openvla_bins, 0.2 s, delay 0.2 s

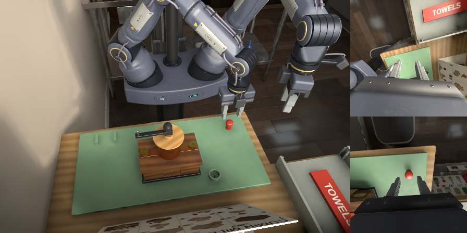R 201 -8 918, 0 68 73, 98 -14 13, 45. L 318 -40 734, 0 68 73, -18 72 -67, 36. Base. Camera 758, 0 -68 -74

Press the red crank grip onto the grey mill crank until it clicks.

128 128 128 128 128 128 105 128 128 128 128 128 128 84 128 128 128
